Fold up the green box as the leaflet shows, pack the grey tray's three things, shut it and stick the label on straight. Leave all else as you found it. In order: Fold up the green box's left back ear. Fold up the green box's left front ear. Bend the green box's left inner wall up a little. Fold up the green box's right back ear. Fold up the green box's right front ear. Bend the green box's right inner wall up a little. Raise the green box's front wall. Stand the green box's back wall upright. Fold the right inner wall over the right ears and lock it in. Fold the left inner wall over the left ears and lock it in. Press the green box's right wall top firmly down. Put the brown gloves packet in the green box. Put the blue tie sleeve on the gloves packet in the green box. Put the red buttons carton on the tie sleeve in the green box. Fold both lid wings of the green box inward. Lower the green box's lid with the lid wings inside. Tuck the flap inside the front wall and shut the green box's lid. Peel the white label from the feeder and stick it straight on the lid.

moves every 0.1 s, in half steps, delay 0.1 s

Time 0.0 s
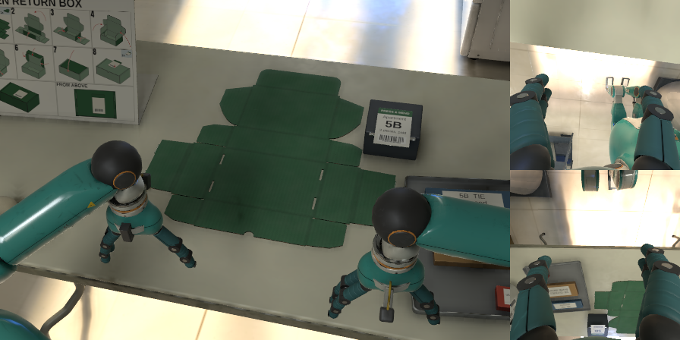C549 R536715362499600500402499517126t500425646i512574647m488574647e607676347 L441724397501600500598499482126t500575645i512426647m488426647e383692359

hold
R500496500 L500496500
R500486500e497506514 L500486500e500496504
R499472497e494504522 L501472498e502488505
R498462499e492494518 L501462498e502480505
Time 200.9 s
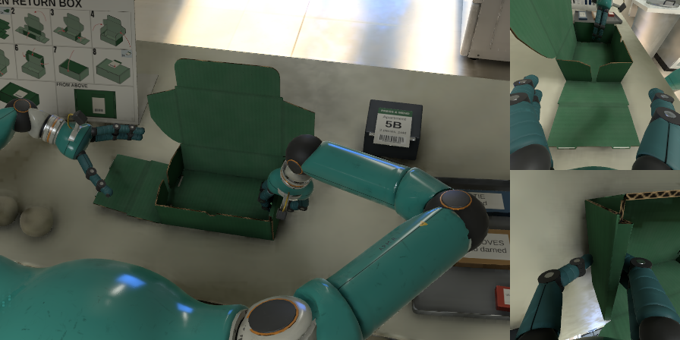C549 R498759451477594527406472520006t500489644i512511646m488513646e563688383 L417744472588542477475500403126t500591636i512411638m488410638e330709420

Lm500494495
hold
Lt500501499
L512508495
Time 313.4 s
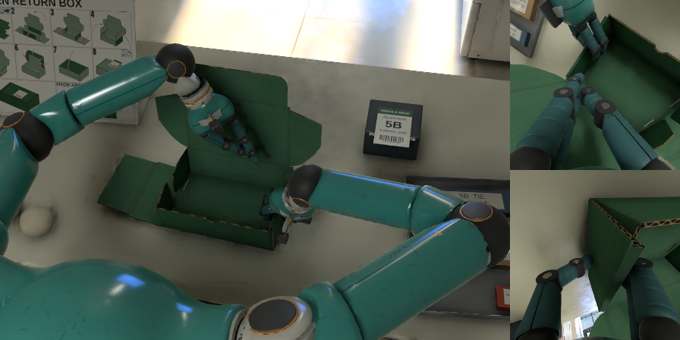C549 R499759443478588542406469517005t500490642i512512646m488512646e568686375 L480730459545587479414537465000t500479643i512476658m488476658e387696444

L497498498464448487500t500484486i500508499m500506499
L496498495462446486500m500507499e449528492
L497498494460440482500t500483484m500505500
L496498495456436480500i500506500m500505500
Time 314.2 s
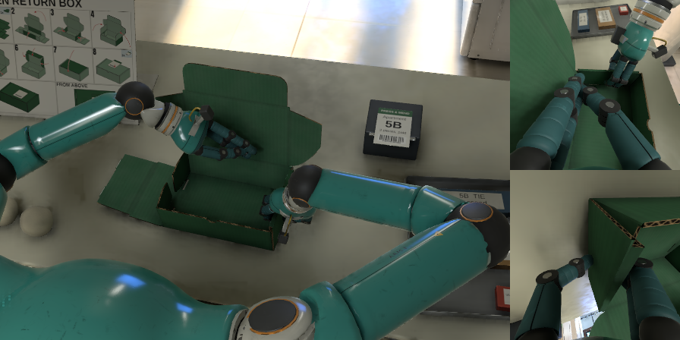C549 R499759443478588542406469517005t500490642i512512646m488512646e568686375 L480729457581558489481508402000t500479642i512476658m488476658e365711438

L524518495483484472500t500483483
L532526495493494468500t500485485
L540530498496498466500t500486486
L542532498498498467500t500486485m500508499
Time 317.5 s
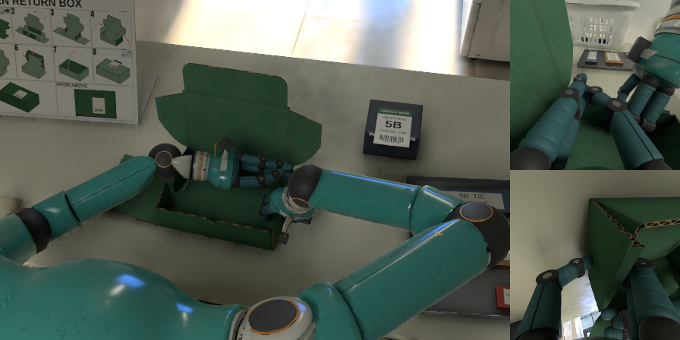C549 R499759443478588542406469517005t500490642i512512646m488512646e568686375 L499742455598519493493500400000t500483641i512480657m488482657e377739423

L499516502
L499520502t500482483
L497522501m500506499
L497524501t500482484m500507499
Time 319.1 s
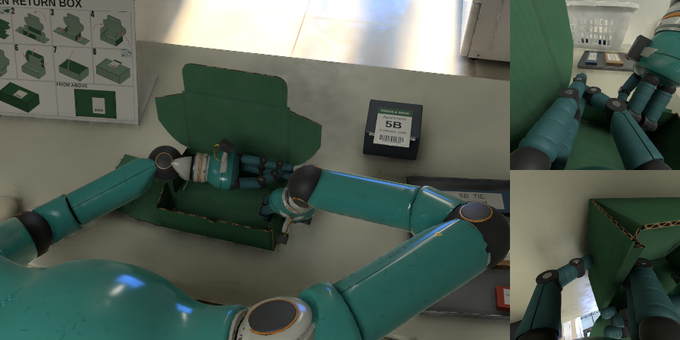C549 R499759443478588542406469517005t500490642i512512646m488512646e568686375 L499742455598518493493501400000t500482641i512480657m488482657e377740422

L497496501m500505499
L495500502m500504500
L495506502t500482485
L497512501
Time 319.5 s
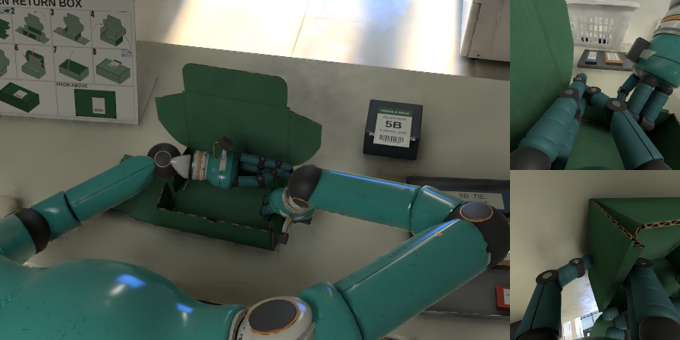C549 R499759443478588542406469517005t500490642i512512646m488512646e568686375 L499742455598519493493500400000t500482641i512479657m488482657e376739423

L500518500t500483485
L500524500t500484486
L500526500
L500528500m500506499
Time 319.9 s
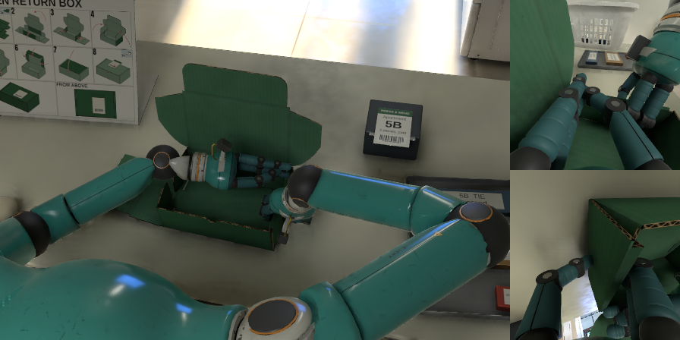C549 R499759443479588542406469517005t500490642i512512646m488512646e568686375 L498742455598517493493501400000t500481641i512479658m488481657e376740422

L502528501t500485487m500507499
Lm500509499
L500528500t500484486m500510498
Lt500485486m500511498
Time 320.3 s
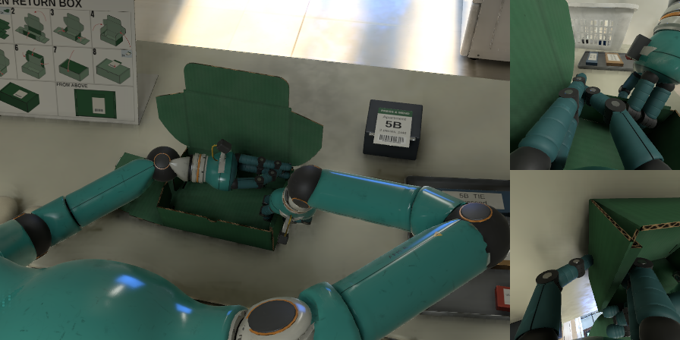C549 R499759443479588542406469517005t500490642i512512646m488512646e568686375 L499743455598516493493502400000t500482641i512479658m488482657e377741421

Lm500512498
Lt500484485
Ri500495498m500495498 Lt500485487m500512497
Rt500501500i500498500m500498500 Lt500483485m500513497
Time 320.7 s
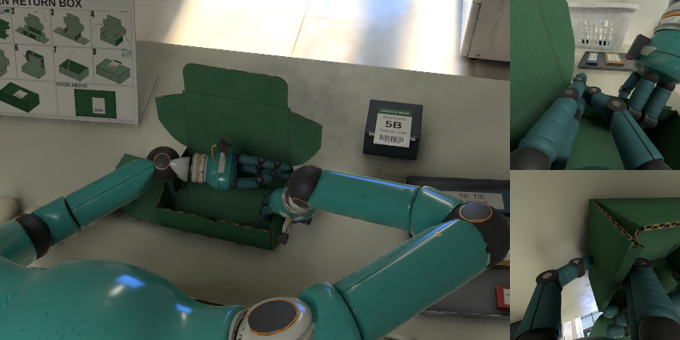C549 R499759443479588542406469517005t500490642i512512646m488512646e568686375 L498743455598516494493502400000t500482641i512479657m488483657e377741421

R500508496t500499500i500501500m500501500 Lm500514497
Lt500485487m500515497
R499506497 Lm500516497
R500500500 Lt500484486m500517496
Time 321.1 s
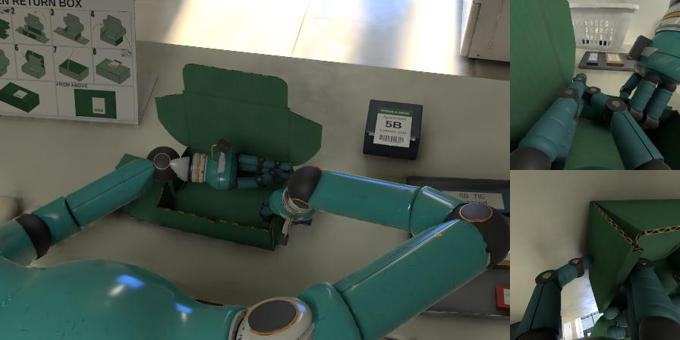C549 R499760443479589541406469517008t500489643i512514646m488514646e568686375 L498743456598516494493502400000t500482641i512479658m488483657e377741421

Rt500501500i500499500m500499500 Lt500485486m500518496
Lt500484486
Lt500485487
Lt500483485
Rt500502499
Ri500499499 Lt500482484
Rm500499499 Lt500483485
R503502504 Lt500482484m500517496
Rt500502499i500498499 Lt500483485
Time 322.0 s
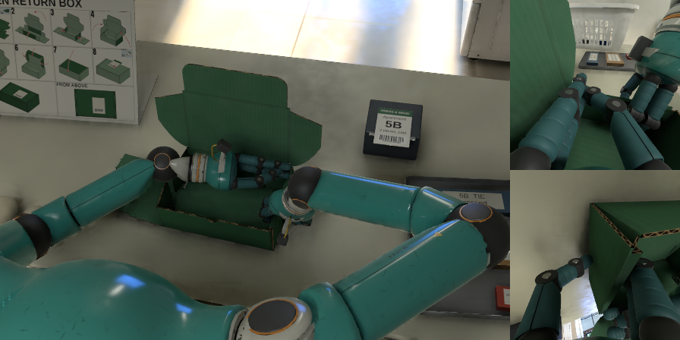C549 R498759443479589541406469517008t500489643i512513646m488513646e568686375 L498743456598516494493502400000t500482641i512479657m488484657e377741421

Lt500482484
Rt500502499m500498499 Lt500483485
Lt500482484
Lt500483485
Rt500500499i500500499m500501500 Lt500482484
R501500503i500501500
R498500503t500499500
hold
R496502503
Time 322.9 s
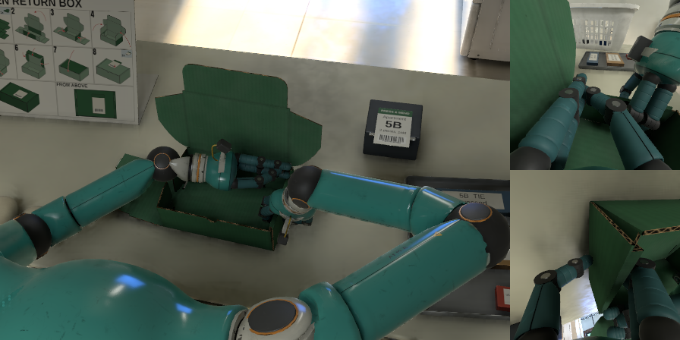C549 R498759443479589541406469517009t500488642i512514646m488514646e568686375 L499743456598516494493502400000t500482641i512479658m488484657e377741421

R499502502 Lm500517496
Lm500518496
hold
hold
R497494489t500499500i500502500m500502500
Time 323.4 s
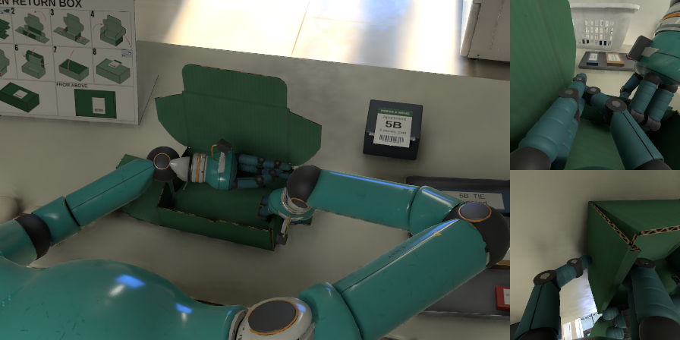C549 R498759443479589541406469517010t500487642i512514646m488514646e568686375 L498743456598516494493502400000t500482641i512479658m488484657e377741421

R495482476e505480491 Lm500518496
R497460477 Lm500517496
R497440485t500499500i500502500m500502500
R498430487t500497502i500502501m500502501
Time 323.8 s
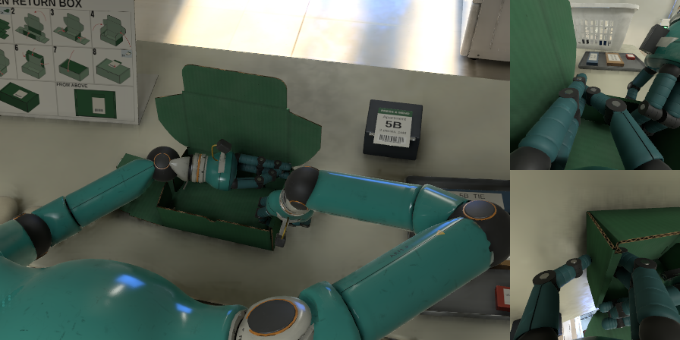C549 R497753439479589541406469517013t500486642i512516646m488516646e569680372 L499743455598516494493502400000t500482641i512479658m488484657e377741421

R503428490496502503500t500496503 Lt500481483m500516496
R517446491490510510500t500496503m500502501 Lt500482484
R530468492483516518500t500497501i500501500m500501500 Lt500481483m500515497
R535482495480520523500 Lm500516496
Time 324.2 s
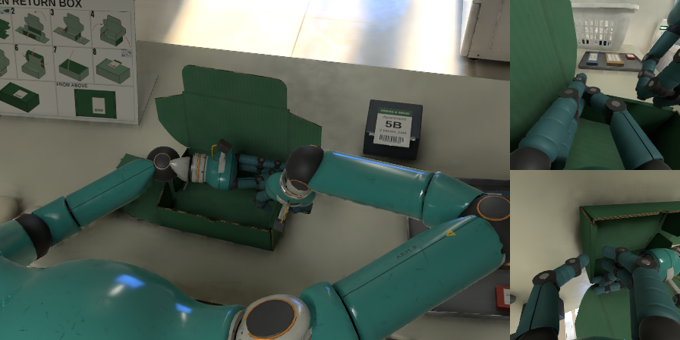C549 R498740436477589539408467521018t500482645i512518647m488518647e571675369 L499743455598516494493502400000t500482640i512479658m488484657e377741421

R534490496478524527500t500496500i500504500m500503500 Lt500482484
R532498500472530533500t500488500i500512500m500512500 Lm500517496
R533504503465536542500t500487500i500512500m500512500
R535510503457546552500m500510500 Lt500482485
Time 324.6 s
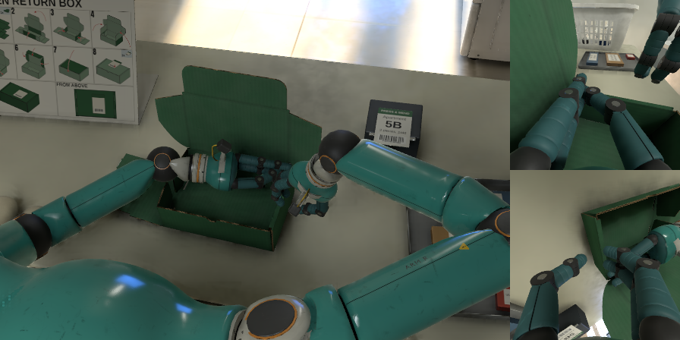C549 R505737435465589528423455544027t500477645i512522647m488521647e574673361 L499743455598516494493502400000t500482640i512479658m488484657e377741421

R534514505452552556500 Li500506499m500517496
R529516505450552557500i500502500 Lt500482484i500506498m500516496
R527516506452550556500e504524493
R527516506452550556500 Li500506499m500514497
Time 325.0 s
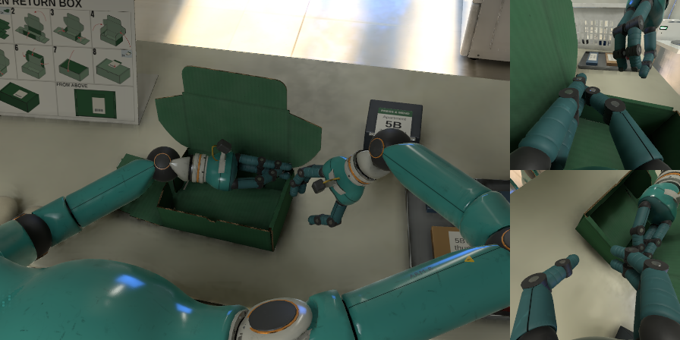C549 R512739435438577517466455583046t500468645i512531647m488531647e576678357 L499743455598516494493502400000t500481641i512479658m488484657e377741421

R527516506452552556500 Li500506498m500515497
R525518505452550556500e507552476 Li500506498m500514497
R523516504457546552500e506562469 Li500506498m500515496
R515512502473530531500e504540477 Li500506498m500516496
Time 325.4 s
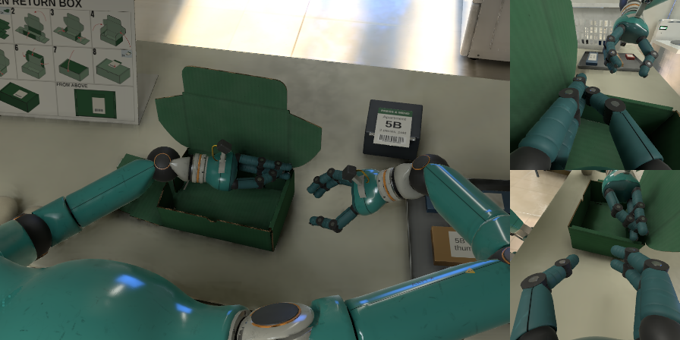C549 R517741436417552521516485598046t500468645i512531647m488531647e577686354 L499743455598516493493502400000t500481641i512479658m488484657e377741421

R505504503491510511500 Lt500483485i500506498m500517496
Lt500482484i500506497m500512497
hold
Ri500501500 Lt500483485
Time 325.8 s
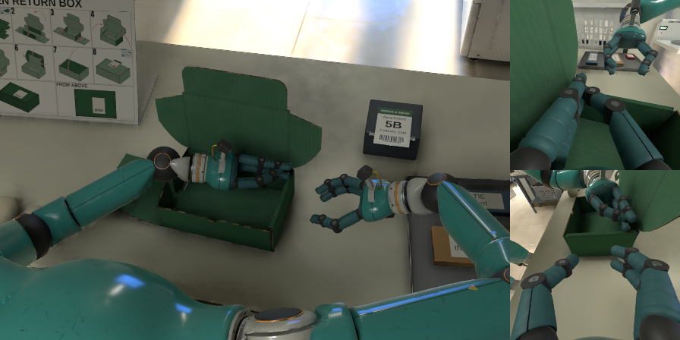C549 R519742436413542527530500596046t500468645i512531647m488531647e577691351 L499743455598516494493502400000t500481641i512479658m488485657e377741421

Rt500489502i500511502m500511502 Li500506498m500514497
Rt500465500i500535500m500535500 Li500504500
Rt500444490i500552493m500551493 Lt500485487m500515497
Rt500443480i500557483m500556483 Lm500517496
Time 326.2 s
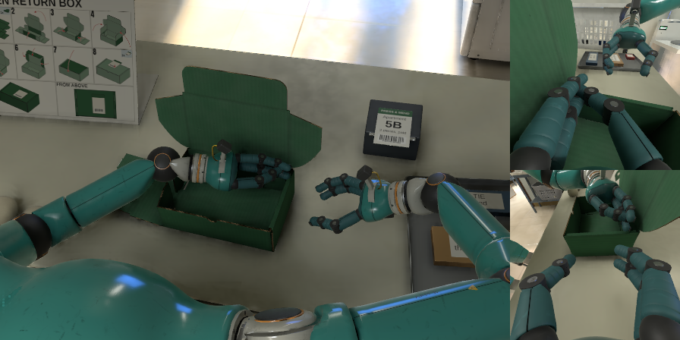C549 R519742436413542527529500596069t500456647i512542649m488542649e577691351 L499743455598516493493502400000t500479640i512481656m488484657e377741421

Ri500542481m500542481 Li500505500m500518495
Rt500481486i500523485m500525485 Lt500485488i500508499m500519494
Rt500495495 Li500505500m500520493
Rt500495495 Li500506500m500518493
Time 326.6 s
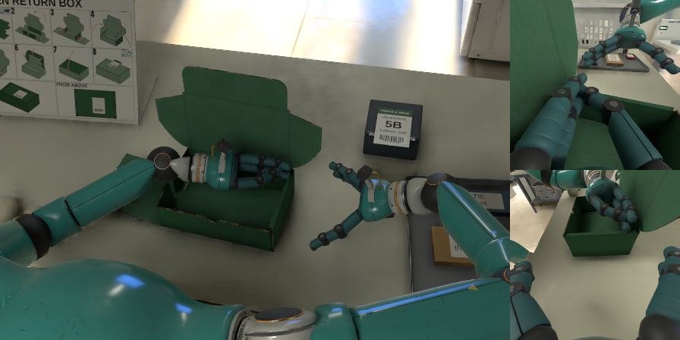C549 R519742436413542527529500596126t500403631i512599632m488599632e577691351 L499743455598516494493502400000t500480640i512480657m488485656e377741421

Rm500501499 Lt500486489i500506500m500518493
R498506503 Li500507500m500519493
R479530513501502503500e494538510 Lt500486488i500502500m500521493
R459554523502502505500e486574517 Li500505499m500522493
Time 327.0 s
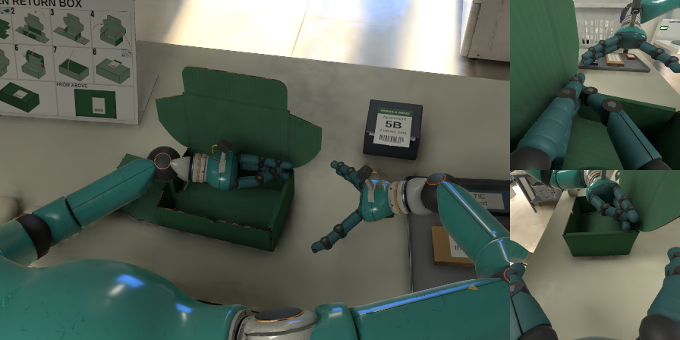C549 R519743437413542527529500596126t500398626i512600630m488602629e577692351 L499743456598516494493502400000t500479640i512477658m488485655e377741421

R450556527502502508500e480584516 Lt500486487m500515497
R450546527i500503498e477574517 Li500504499m500516497
R451534523e478562515 Lt500488489i500503499m500517497
R450524520e479550513 Lt500487488i500503499
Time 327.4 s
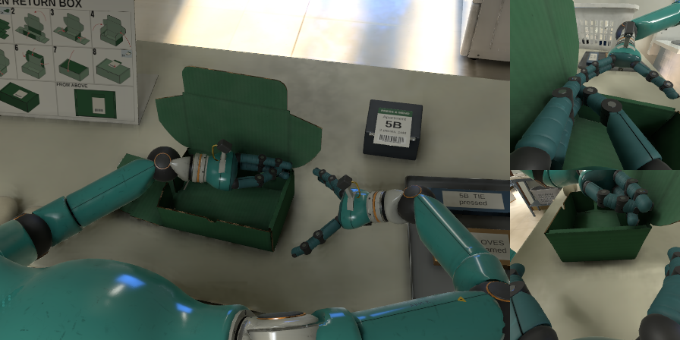C549 R509754442412538528531500595126t500398626i512600630m488602629e573708355 L499743455598516494493502400000t500478640i512477657m488485656e377741421

R456516517 Li500503499m500517496
R462508515 Lt500484486i500504499m500518495
R465506513 Lt500488490m500519494
R471504511 Lt500486489i500504500
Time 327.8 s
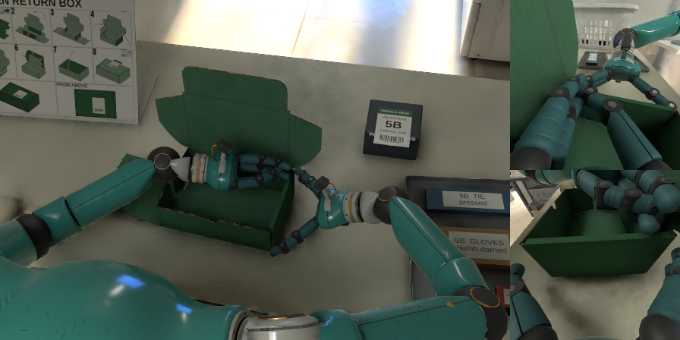C549 R499757445412538528531500595126t500398626i512603628m488602629e569716359 L499743455598516493493502400000t500478640i512479656m488485656e377741421

R483502506 Lt500486490i500503500m500520493
Lt500487491i500504500m500520493
Lt500488491i500504500m500521492
R497502501i500498502 Lt500490492i500504500m500523492
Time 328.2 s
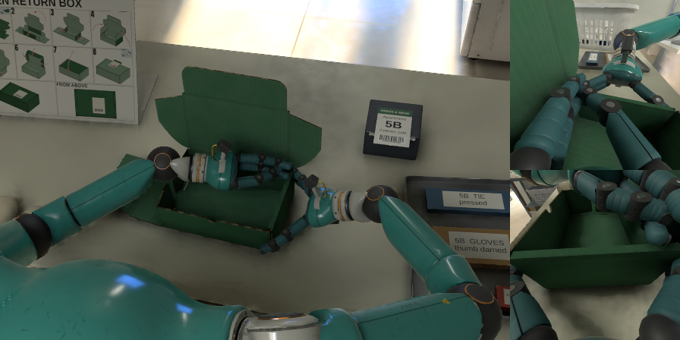C549 R495757447412538529532500595126t500398626i512604627m488602629e568716360 L499743455598516494493502400000t500478640i512478657m488485655e377741421

Rt500504503i500498501m500495503 Lt500485488i500504500m500524491
Rt500512510i500499501m500487508 Lt500489492i500504500m500525492
Rt500512510i500499501 Lt500488490
Rt500512510m500488508 Lt500486488i500504500m500526491
